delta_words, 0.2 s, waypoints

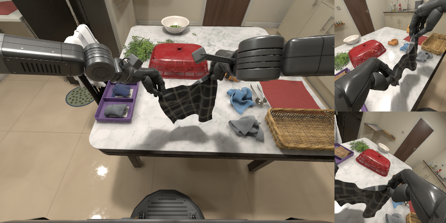R 151 324 377, -6 97 22, 13 -21 97, 0, tips 16 50 120, 22 59 125, 4 54 124, -13 52 122, -28 54 109. L -26 385 358, 42 88 -22, -47 1 -88, 0, tips 15 -52 119, 22 -57 126, 4 -54 124, -12 -52 122, -27 -53 109. Base. Head 0 52. Camera 641, 0 80 60, 100 0 0

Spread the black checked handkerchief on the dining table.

R right 15 down 15 near 15 tipnear 2 ccw 9 tipleft 1t503518490i498484494m500495498r500501500l500500500 L up 16 near 6 tipaway 8 ccw 10 tipleft 10t505485491i499517492m501506497r500500500l499499500 B501500500 E499499
